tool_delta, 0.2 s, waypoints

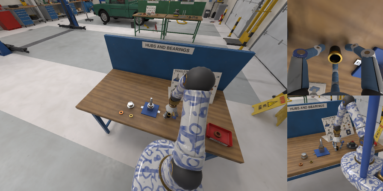R 221 740 431, 0 100 0, -88 0 47, 60, tips 0 -38 146, 33 19 147, -33 19 147. Base. Camera 761, 0 75 67, 100 0 0

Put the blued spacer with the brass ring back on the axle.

R500500500500500500488t500508500i493496500m508495500 B500500500
